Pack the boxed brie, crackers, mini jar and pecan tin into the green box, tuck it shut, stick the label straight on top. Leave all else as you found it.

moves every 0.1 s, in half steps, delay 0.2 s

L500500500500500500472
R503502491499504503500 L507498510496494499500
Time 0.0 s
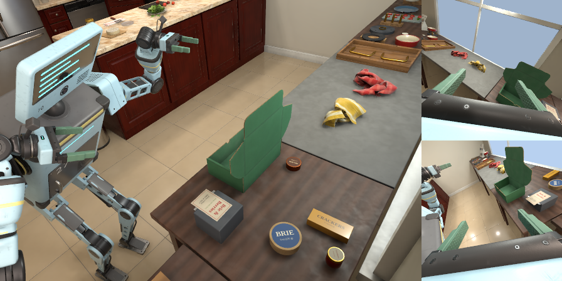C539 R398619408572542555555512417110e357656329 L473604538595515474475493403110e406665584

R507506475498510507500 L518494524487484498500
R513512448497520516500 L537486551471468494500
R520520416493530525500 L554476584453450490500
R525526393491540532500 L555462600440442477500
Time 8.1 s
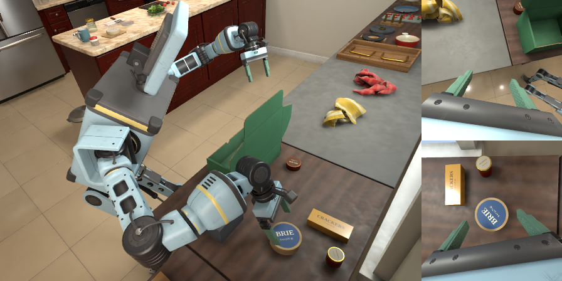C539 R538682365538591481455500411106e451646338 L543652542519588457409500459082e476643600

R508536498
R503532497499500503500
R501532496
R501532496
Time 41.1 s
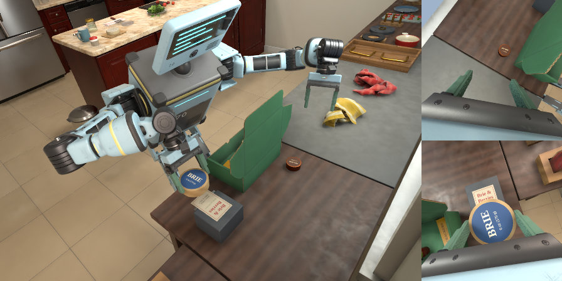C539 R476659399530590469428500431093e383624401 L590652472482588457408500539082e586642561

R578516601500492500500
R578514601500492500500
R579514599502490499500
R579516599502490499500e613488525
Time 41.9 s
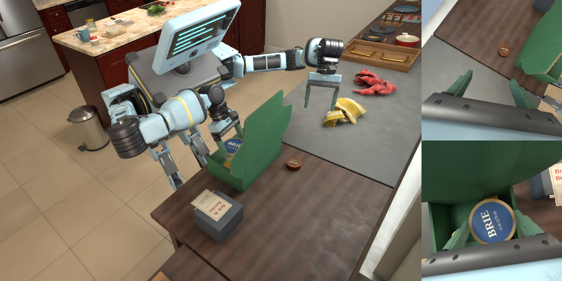C539 R510666443533591474438500422093e430617405 L590652472482588457408500539082e586642561

R549510562499492498500e561498540
R529504537
R514500517
R506500506500498500500
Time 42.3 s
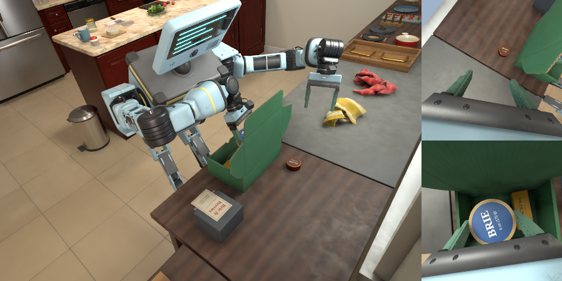C539 R523669460535591475443500418093e451617417 L590652472482588457408500539082e586642561

hold
hold
hold
R505508496
R514522491
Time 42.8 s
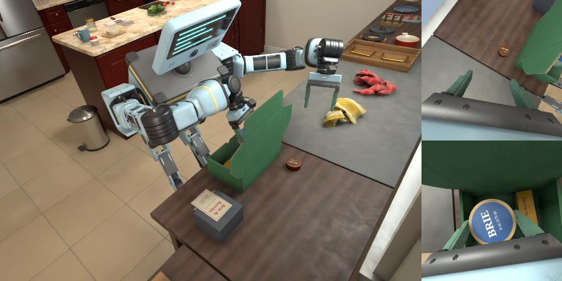C539 R524669460535591476443500418093e452617417 L590652472482588457408500539082e586642561

R526542483
R533556479
R526564483
R516562491
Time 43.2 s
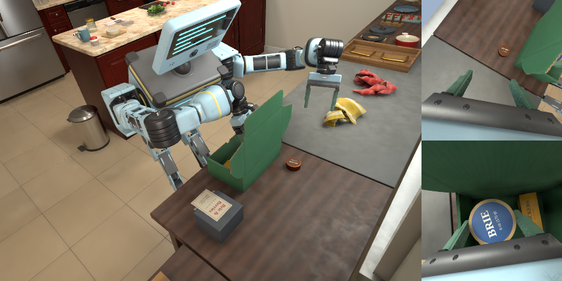C539 R528675458534591476443500418093e453620417 L590652472482588457408500539082e586642561

R509552495
R503540497
R501530497
R500520500e503504501
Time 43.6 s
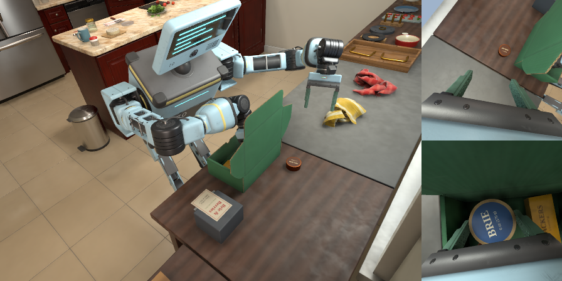C539 R532689456535591476443500418093e456630417 L590652472482588457408500539082e586642561

R500510500
R499502503500500500510
hold
R500500500
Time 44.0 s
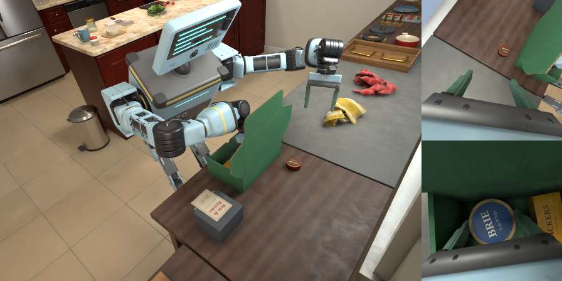C539 R532692456535591476443500418096e456630417 L590652472482588457408500539082e587642560

hold
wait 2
R498484501 L494512494501508497500
R497466503 L484528484503520497500
R492442507 L470552465506538494500
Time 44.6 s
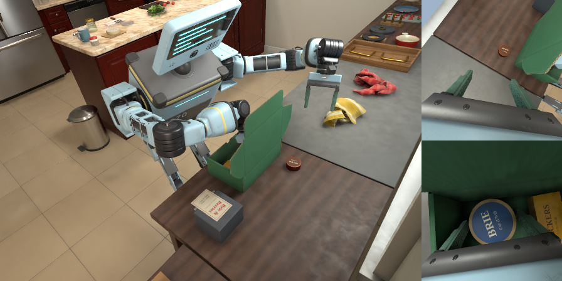C539 R531692456535591476443500418103e456630417 L590652472482588457408500539082e587642560

R488428508 L459572450510552491500
R484428501500496500500 L448572437510560491500
R476438489500492500500 L442562430510560491500
R461438464501484497500 L434548424510560491500
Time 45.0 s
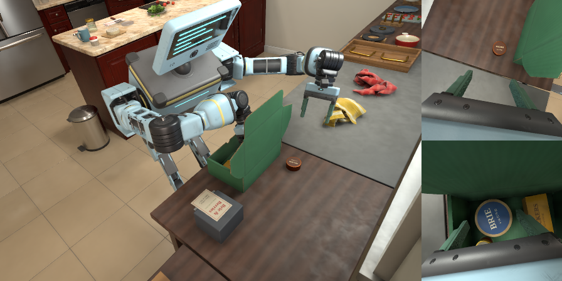C539 R530680457535591476443500418103e455625417 L584662465476591467421502562082e586645551

R448434443501474497460e411476451 L435534426508558491500
R437436428499470496460e393482448 L448520443505544494500
R434440424499470496460e384492451 L471512467501526497500
R435446422499472496460e384504459 L487506485499512498500
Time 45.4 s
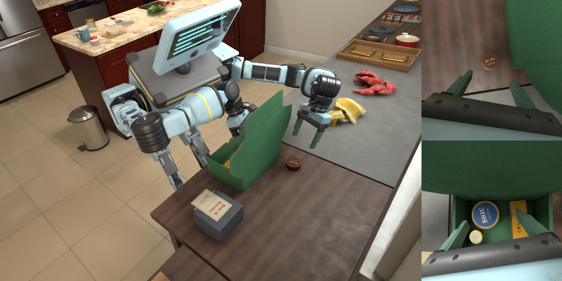C539 R520665448539590481456501410092e436618408 L569674447471595487460500592082e580647525

R436448417499474496460e385508469 L494502494
R437448413501476496468
R439446412501480497500 L500500500500500500500
R441444412499480498500
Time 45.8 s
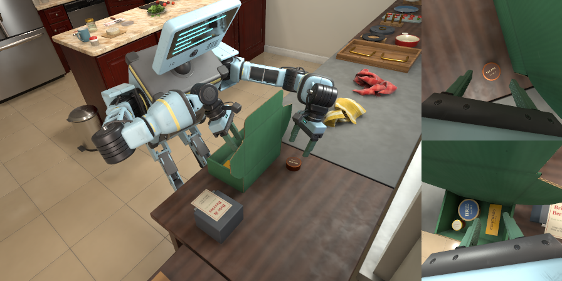C539 R506653430546588489476501403035e411619400 L566675444471595490468500595082e579648522

R444444415497480499500
R445446419499480496500
R450450428499482496500
R462464445499486498500e466498505
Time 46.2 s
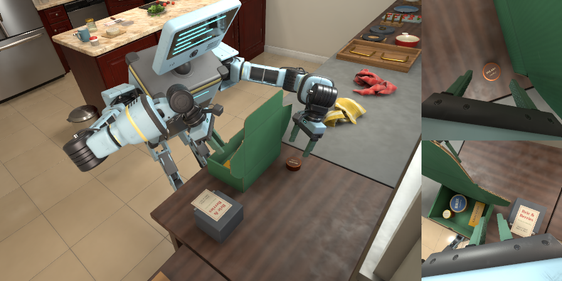C539 R495642414548588495489501401024e398621400 L566675444471595490468500595082e579648522

R477478467499490498500
R491490486
hold
R500498500
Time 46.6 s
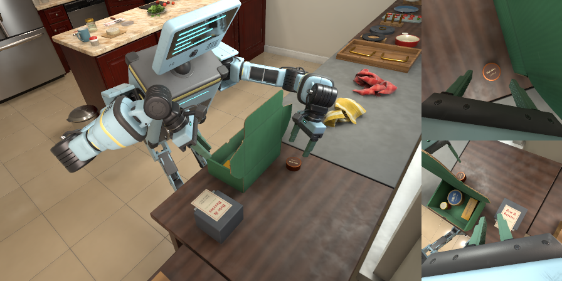C539 R486633401551586501500501400024e389622400 L566675444471595490468500595082e579647522

hold
R500500500
hold
L500506500500500500487
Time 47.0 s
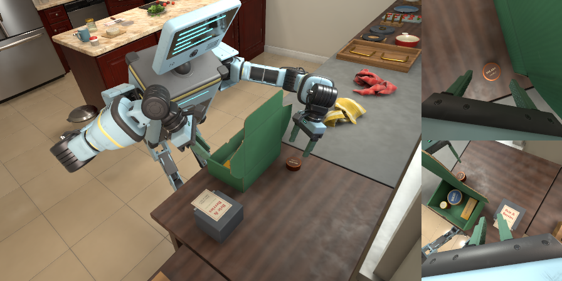C539 R486633401551586501500501400024e390622400 L566675444471595490468500595082e579647522

L497518499
L494538500
L491558499
L491564499
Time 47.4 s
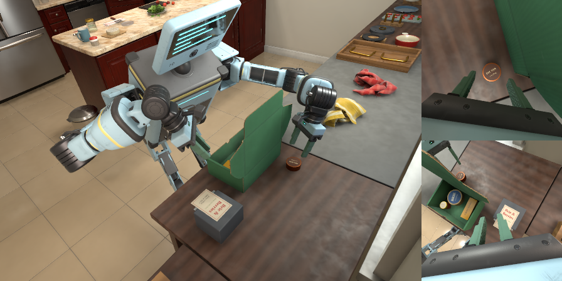C539 R486633401550586501500501400024e390622400 L566679444471595490468500595069e579650523

L491558499
L493546498
L496532499
L496518499
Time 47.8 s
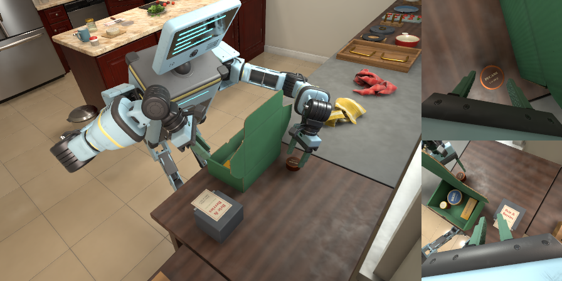C539 R486633401550586501500501400024e390622400 L564691444471595490468500595069e579655524

hold
hold
hold
hold
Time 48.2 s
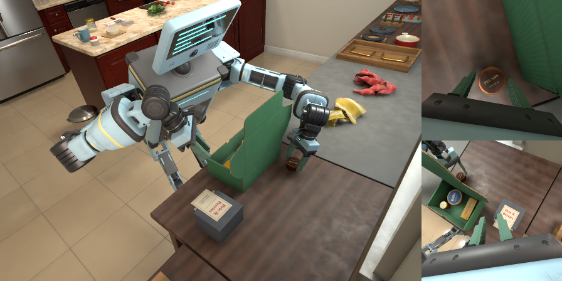C539 R486633401550586501500501400024e390622400 L563694444471595490468500595069e578657524

L502500499500500500497
hold
L500500500500500500497
hold
L500500500500500500497
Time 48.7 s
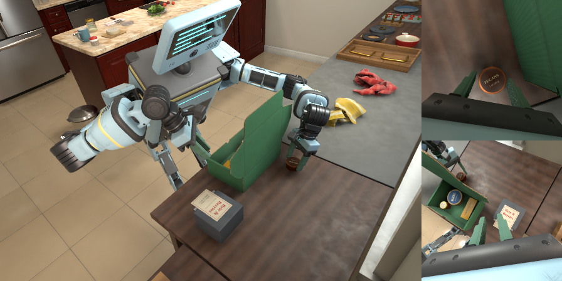C539 R486633401550586501500501400024e390622400 L564694444471595490468500595063e578657524

L500500500
L500500500500500500497
hold
L500500500500500500497
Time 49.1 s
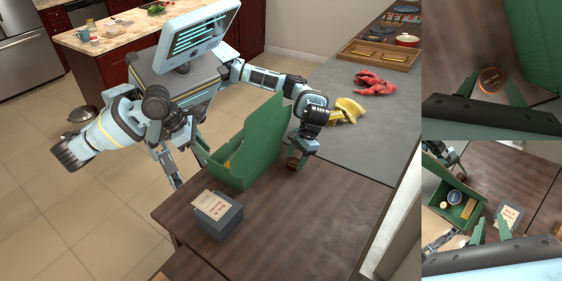C539 R486633401550586501500501400024e390622400 L564694444471595490468500595057e578657524

hold
L500498500500500500497
L503484503500498500500
L509468510500492500500
L526450528500480500500
L544440547500466500500
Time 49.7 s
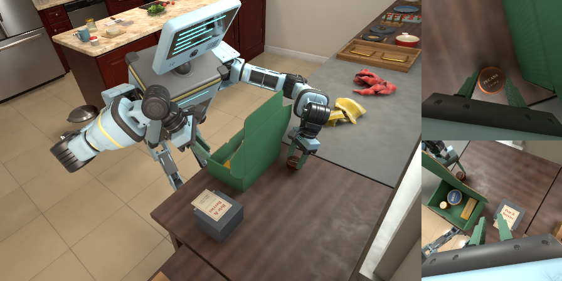C539 R486633401550586501500501400024e390622400 L564690444471595489466500594057e579655525

L562436564500452500500
L570440576501442502500
L565444586501436502500
L552450591500434500500e515470608
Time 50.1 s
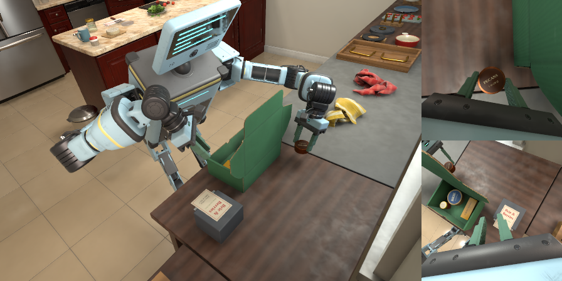C539 R486633401551586501500501400024e390622400 L575679455475595482441500581057e583652535

L521460586502436499500e507474603
L488468581502442499500
L452478574502446499500
L423486568503448501500
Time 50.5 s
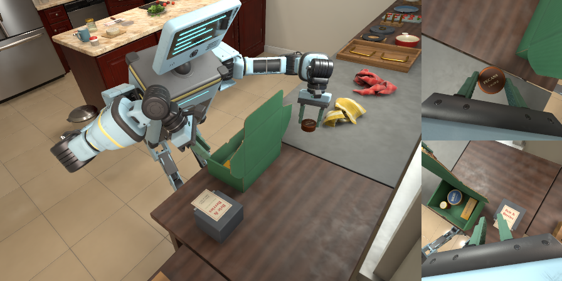C539 R486633401551586501500501400024e390622400 L581668476488595472408500540057e586645563

L399490553503448501500
L388492529502446499500
L385494494500446500500
L387494462501446502500e508484380
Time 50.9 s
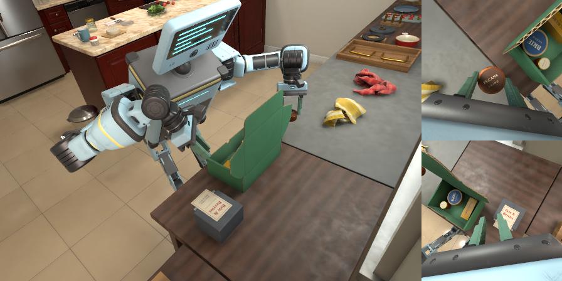C539 R486633401550586501500501400024e390622400 L565666487499595470400501506057e585644572

L389498441501444502500e501482344
L392504431500442500500e484454337
L394512431500442500500e464422346
L399512431500440500500e443414354
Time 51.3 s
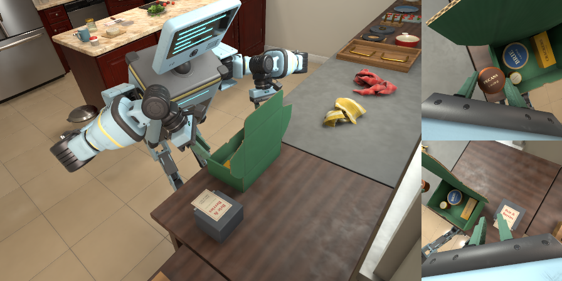C539 R486633401550586501500501400024e390622400 L538666477513595472408501460057e585638541

L404516434498440501500e429422367
L412516440498444501500e421442382
L434514456501460502500e438472417
L460506473499476503500
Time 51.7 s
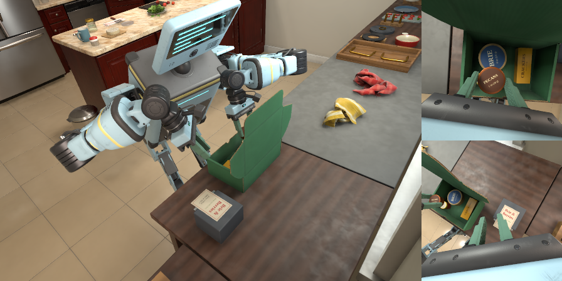C539 R486633401550586501500501400024e390621400 L519669464523595479430501429057e575624517

L482504489498488501500
L494500495498494501500
hold
L499500498
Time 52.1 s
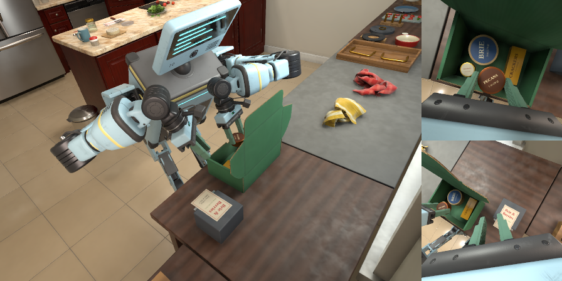C539 R486633401550586501500501400024e390622400 L511670459526595483443501418057e565620505

hold
hold
hold
L499512503
L499526503
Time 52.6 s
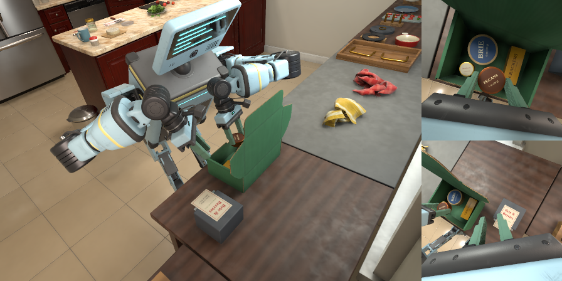C539 R486633401550586501500501400024e390622400 L511670458525595482443500418057e565620504

L496546501
L496562501
L496568501
L498562501
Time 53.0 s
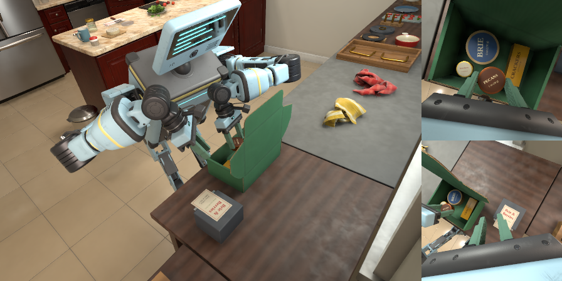C539 R486633401550586501500501400024e390622400 L511678459525595483443500418057e565623503

L498550501
L498538501
L500526500
L501520502
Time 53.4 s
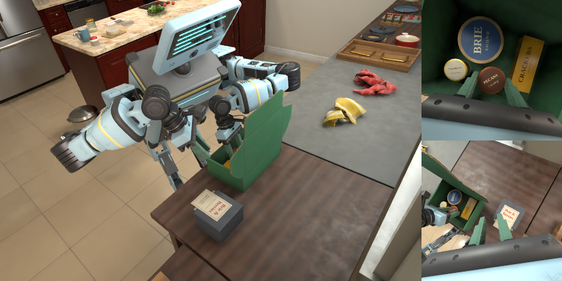C539 R486633401550586501500501400024e390622400 L510691459525595482443500418057e565632501

hold
L500502500500500500509
hold
hold
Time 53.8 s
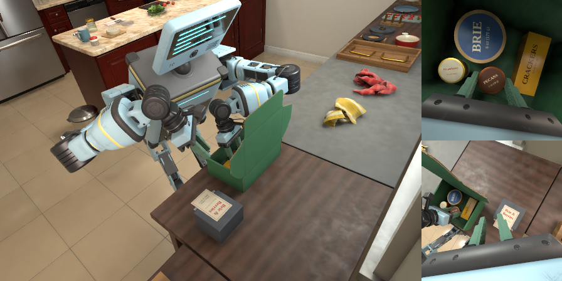C539 R486633401550586501500501400024e390622400 L510693459525595482443500418062e565634501

hold
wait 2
L500484500
L500464500e499474503
L500440500e497458505
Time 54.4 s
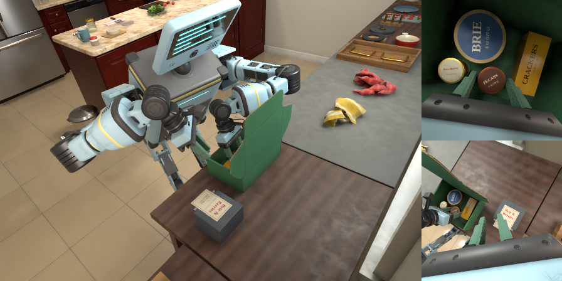C539 R486633401550586501500501400024e390622400 L510692459525595483443500418066e565633501

L503426501
L516430505498510501500
L535444516496520501500
L562444529494536500500
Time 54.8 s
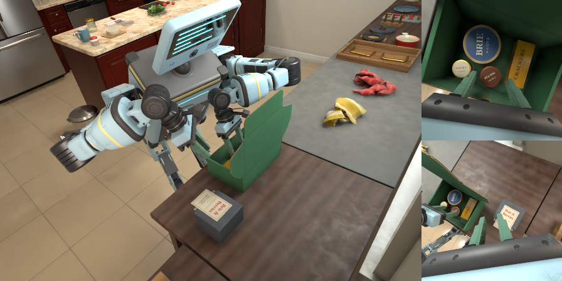C539 R486633401551586501500501400024e390622400 L511680459525595482442500418066e565626503

L584444541490550501460
L595450550488558502460
L600454552487558500468e560522676
L602462552485556500500e536530681
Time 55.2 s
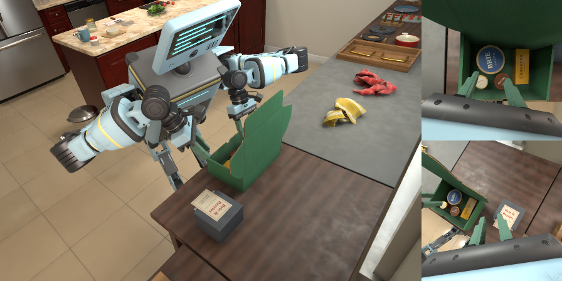C539 R486633401551586501500501400024e390622400 L528667468515593468417494444042e581625531

L604468551485552500500e517538681
L609474547485548500500e497538663
L615476537485548499500
L617478520487548498500
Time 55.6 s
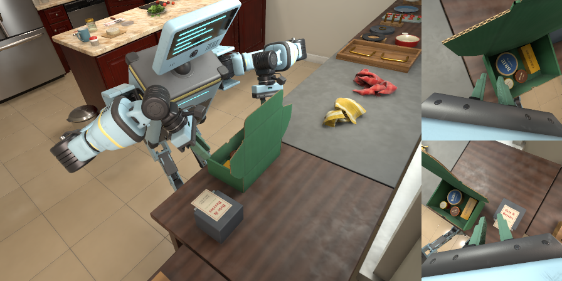C539 R486633401551586501500501400024e390622400 L550659479499589455402489481024e585632569

L617478499489550499500
L609476472487554500500
L598476452487558500500
L581476445485556499500
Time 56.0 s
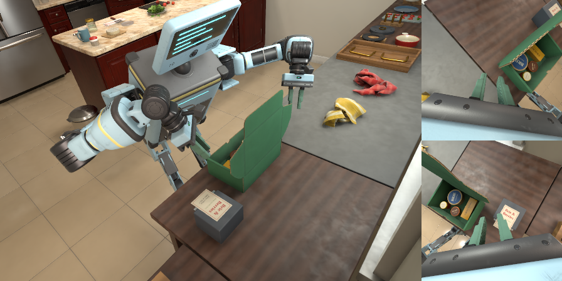C539 R486633401551586501500501400024e390622400 L575654479481584450402489519024e584636578

L568480443485552499500e513492414
L560480443485548499500
L550482446487542498500
L543486451489538499500
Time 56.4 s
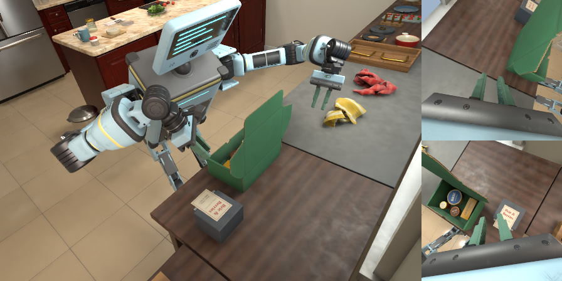C539 R486633401550586501500501400024e390622400 L590650469463579452415492552024e586636565

L538488454489536499500
L530488461491530499500
L522490470493524498500
L512496484
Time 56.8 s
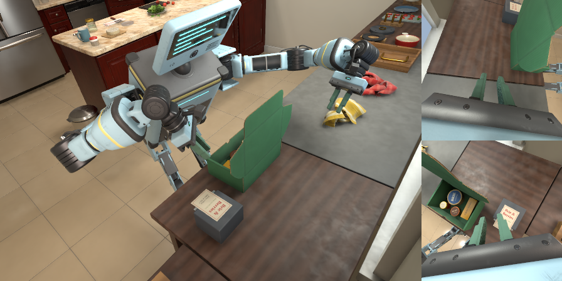C539 R486633401550586501500501400024e390622400 L599646459450575457433497574024e585633543

hold
L501500502500500500500
hold
hold
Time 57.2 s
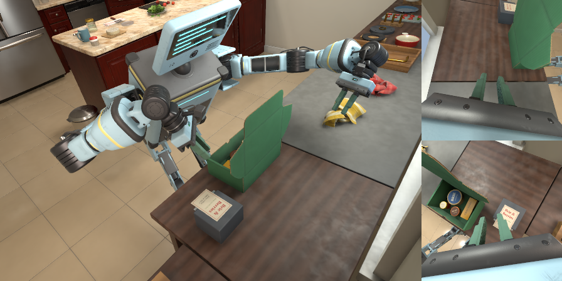C539 R486633401550586501500501400024e390622400 L601645456447574460439500580024e582630533

hold
B498496503
B495491507
B491484512
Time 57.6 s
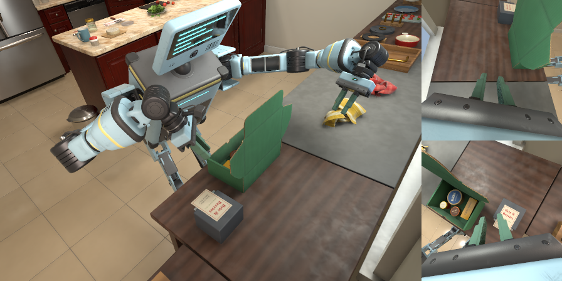C539 R486633401550586501500501400024e390622400 L601645456447574460439500580024e582630533

B487478516
B485472520
B483469523
B481466525
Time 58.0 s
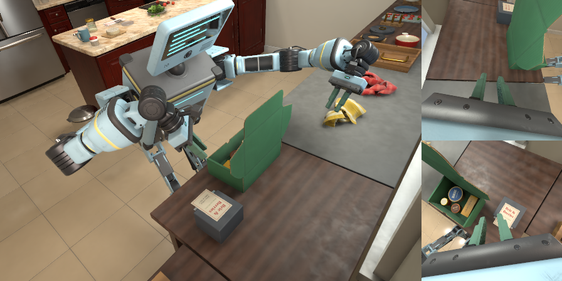C539 R483633402550586503504501400024e387622398 L596646462448574458436499577024e575630536

B481465525
B481465525
B482467525
B483469523
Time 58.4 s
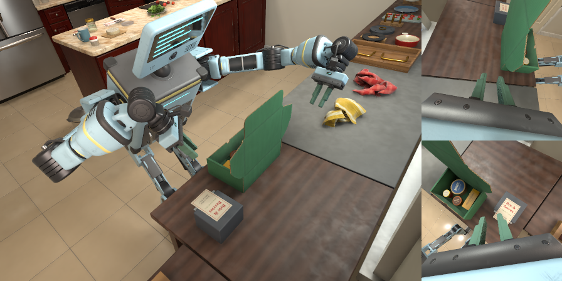C539 R475633403550586506511501401024e381622392 L584645471452574454431500572024e559630543

B485473520
B488478516
B491485512
B495491507
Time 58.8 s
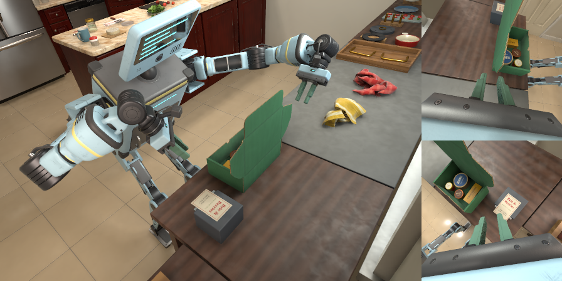C539 R469633403550586510518501402024e376622385 L573645478455574451426500567024e542630549

hold
hold
R511504496501494497500 B500500500
R522508495503486495500
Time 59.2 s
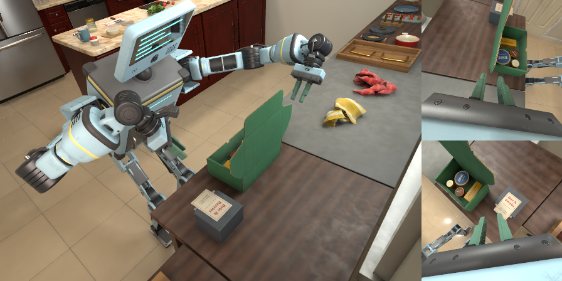C539 R468633403549586511520501402024e374622383 L570645480456574450425500566024e537630551

R541518489504474492500
R560524485505462490500
R578532482507452487500
R584534480508448485500
